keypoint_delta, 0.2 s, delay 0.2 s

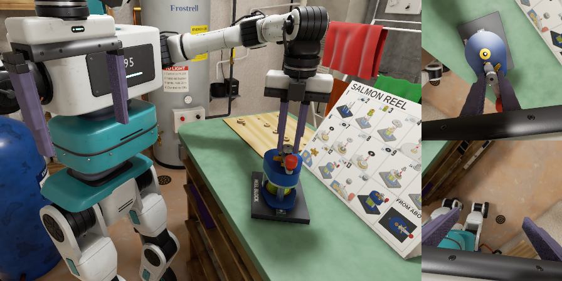R -194 186 398, 0 100 0, -53 0 -85, 128. L 183 294 556, 1 100 0, 95 -1 -32, 24. Base. Camera 476, 1 45 89, 100 -1 0

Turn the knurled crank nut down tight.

R500500500 L501500500477500505523500496 B500500500
